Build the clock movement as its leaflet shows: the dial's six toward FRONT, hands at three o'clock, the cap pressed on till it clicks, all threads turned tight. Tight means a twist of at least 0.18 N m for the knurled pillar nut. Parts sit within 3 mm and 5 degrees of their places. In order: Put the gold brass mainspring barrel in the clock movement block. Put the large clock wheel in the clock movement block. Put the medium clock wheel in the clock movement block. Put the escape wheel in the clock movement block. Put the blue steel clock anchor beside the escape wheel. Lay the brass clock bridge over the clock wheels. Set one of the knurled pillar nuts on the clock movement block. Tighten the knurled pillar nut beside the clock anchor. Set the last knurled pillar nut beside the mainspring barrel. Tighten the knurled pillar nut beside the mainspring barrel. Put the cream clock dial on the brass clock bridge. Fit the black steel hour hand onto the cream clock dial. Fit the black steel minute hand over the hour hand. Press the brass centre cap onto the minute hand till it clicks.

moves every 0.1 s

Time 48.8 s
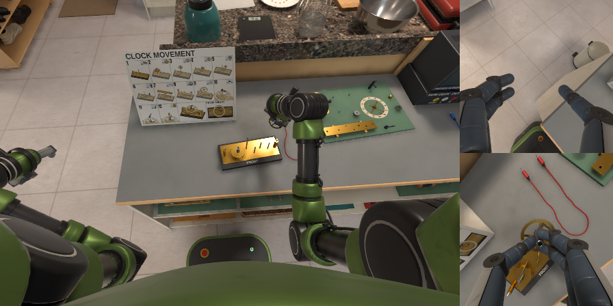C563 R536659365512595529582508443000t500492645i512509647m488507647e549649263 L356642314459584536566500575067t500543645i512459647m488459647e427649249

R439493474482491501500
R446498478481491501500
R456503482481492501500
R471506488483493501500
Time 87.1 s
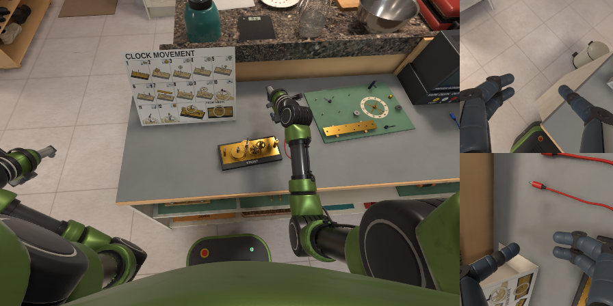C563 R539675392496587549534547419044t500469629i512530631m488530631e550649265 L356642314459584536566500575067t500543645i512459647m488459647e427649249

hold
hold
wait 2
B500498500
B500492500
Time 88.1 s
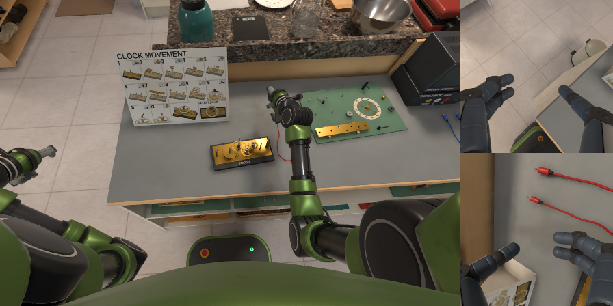C563 R541675392497587550534548419044t500469629i512530631m488530631e554649265 L357642314460584536566499575067t500543645i512459647m488459647e431649249

B499450500
B499445500
B500440501
B500436501
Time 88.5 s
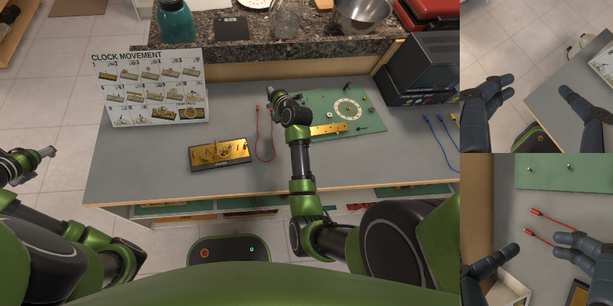C563 R540676392496587550534548419044t500469629i512530631m488530631e554649265 L357642314459584536566500575067t500543645i512459647m488459647e431649249

B500433501
B500432500
B499432500
B499433501
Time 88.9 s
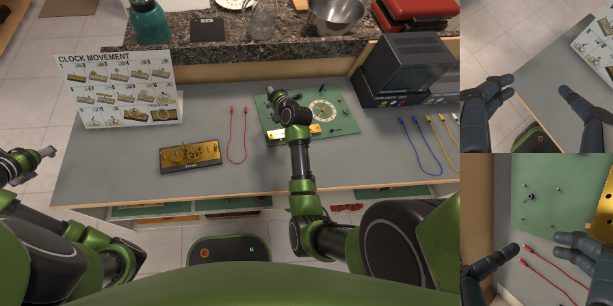C563 R539676392496587550534548419044t500469629i512530631m488530631e549649264 L356642314459584536566500575067t500543645i512459647m488459647e426649249

B500435501
B500438501
B499443501
B499448500
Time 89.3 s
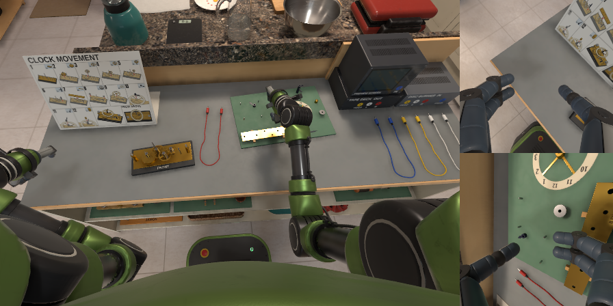C563 R539676392496587550534548419044t500469629i512530631m488530631e549649264 L356642314459584536566500575067t500543645i512459647m488459647e426649249

B500455500
B500463501
B500471501
B500479500
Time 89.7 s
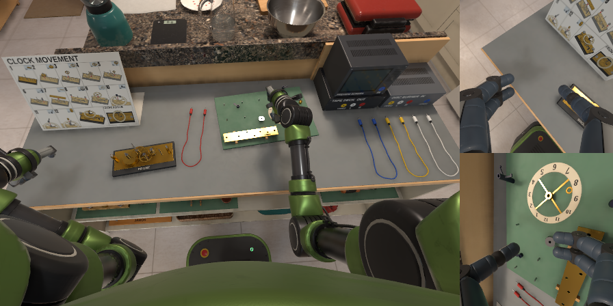C563 R539676392496587550534548419044t500469629i512530631m488530631e548649265 L356642314459584536566500575067t500543645i512459647m488459647e426649249

B500488500
hold
hold
hold
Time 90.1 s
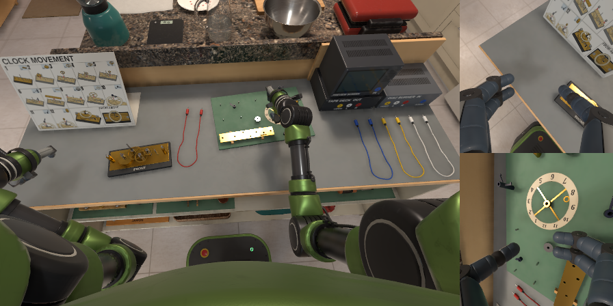C563 R539676392496587550534548419044t500469629i512530631m488530631e549649265 L356642314459584536566500575067t500543645i512459647m488459647e426649249

hold
hold
hold
hold
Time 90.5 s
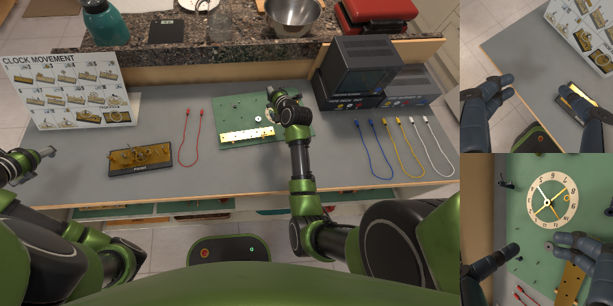C563 R539676392496587550534548419044t500469629i512530631m488530631e549649265 L356642314459584536566500575067t500543645i512459647m488459647e427649249

hold
hold
R500501499 L500501499
R501507499e500507501 L501507499e500507500
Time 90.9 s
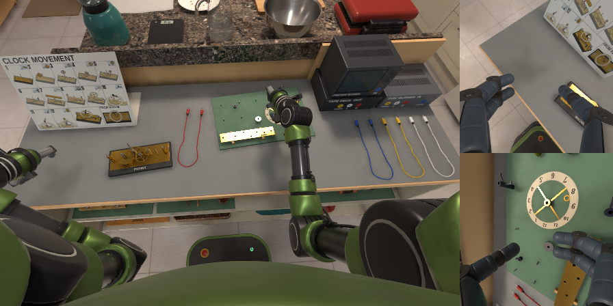C563 R539676392496587550534548419044t500469629i512530631m488530631e550649265 L356642314459584536566500575067t500543645i512459647m488459647e427649249

R501516499e500516501 L501515499e500516500
R501523499e500523501 L501522499e500523500
R500523499e500525501 L501523499e499525501
R500519499e500522501 L500519499e499522501
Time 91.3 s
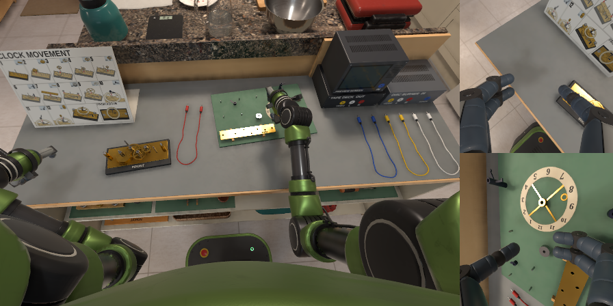C563 R539676392496587549534548419044t500469629i512530631m488530631e550649265 L356642314459584536566500575067t500543645i512459647m488459647e427649249

L500511499
hold
R501500499 L501500499
hold
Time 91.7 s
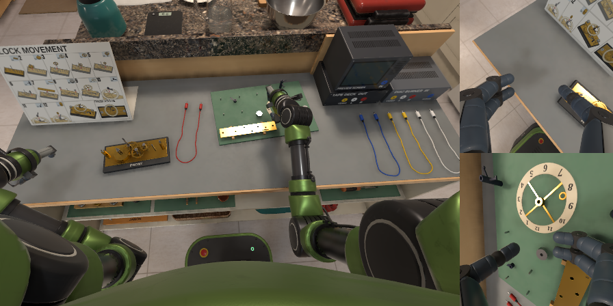C563 R539675392496587550534548419044t500469629i512530631m488530631e550649264 L356642314459584536566500575067t500543645i512459647m488459647e427649249

hold
hold
R503497507498500500500
R507495516496500500500
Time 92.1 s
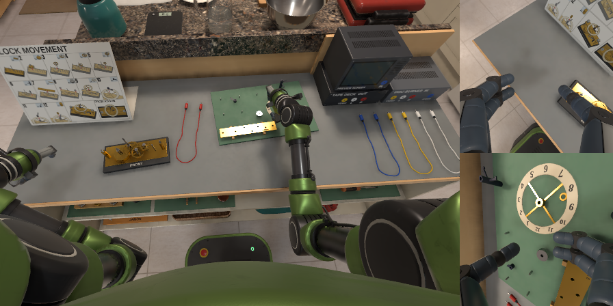C563 R540676392496587549534547419044t500469629i512530631m488530631e550649265 L356642314459584536566500575067t500543645i512459647m488459647e427649249

R511493528494500499500
R514492536491501499500
R518491546488501499500
R520490552485501499500
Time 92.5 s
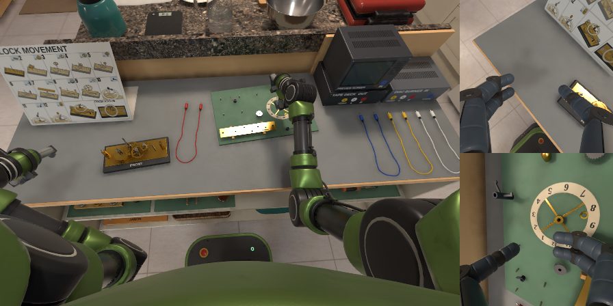C563 R545673407497593538534536413044t500469629i512530631m488530631e550644282 L356642314459584536566500575067t500543645i512459647m488459647e427649249

R522490556482501499500
R521490555479501499500
R518492546479500498500
R515495535481500498500
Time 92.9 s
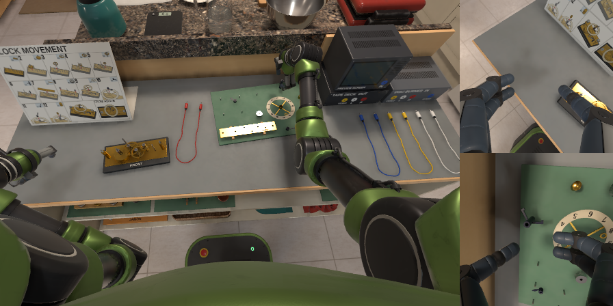C563 R551671423499599516534516407044t500469629i512530631m488530631e553626311 L356642314459584536566500575067t500543645i512459647m488459647e427649248

R509500521485500499500
R505502511489500499500
R502503503494500500500
hold
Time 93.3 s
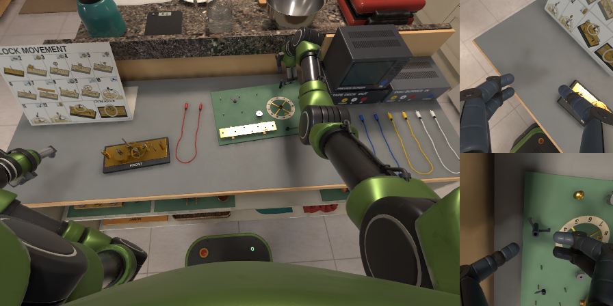C563 R554672429500600500534500406044t500469629i512530631m488530631e555611325 L356642313459584536566500575067t500543645i512459647m488459647e427649248

hold
R500500499500500500500
hold
R500499499
